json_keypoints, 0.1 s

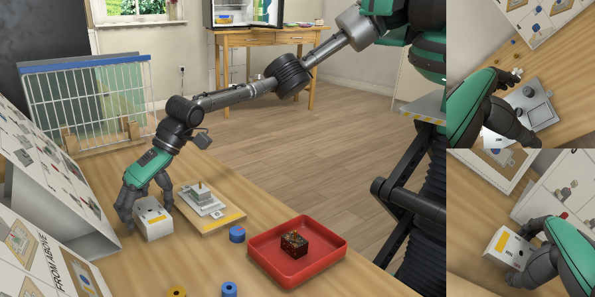R 664 -293 26, -1 1 -100, 100 -1 -1, 65, tips 15 9 124, 23 91 126, 6 86 125, -10 40 66, -22 39 60. L 456 246 210, 0 0 -100, -100 0 0, 96, tips 15 12 123, 21 -106 124, 4 -106 125, -13 -107 122, -28 -104 102. Base. Camera 849 259 420, -51 -76 -41, -83 56 -2
{"right": {"points": [665.5, -293.5, 146.0, 622.1, -292.3, 26.4, 706.7, -292.9, 25.6], "thumb": [14.6, 9.4, 124.5], "index": [23.5, 91.5, 125.6], "middle": [6.4, 86.4, 125.3], "ring": [-9.8, 40.1, 65.7], "little": [-21.6, 39.1, 59.7]}, "left": {"points": [455.8, 246.8, 329.5, 397.9, 246.6, 209.5, 513.9, 246.4, 209.6], "thumb": [15.0, 12.0, 123.1], "index": [21.1, -105.7, 124.2], "middle": [4.0, -106.2, 125.3], "ring": [-12.6, -106.9, 121.5], "little": [-28.1, -104.4, 102.2]}, "base": [0.0, 0.0, 0.000]}

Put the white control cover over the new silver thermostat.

{"right": {"points": [665.3, -293.4, 145.9, 632.6, -292.3, 26.1, 696.2, -292.7, 25.6], "thumb": [14.6, 21.4, 124.5], "index": [23.5, 80.5, 125.6], "middle": [6.4, 74.4, 125.3], "ring": [-9.8, 40.2, 65.5], "little": [-21.4, 39.1, 59.7]}, "left": {"points": [455.7, 246.9, 329.6, 397.8, 246.7, 209.6, 513.8, 246.4, 209.7]}}
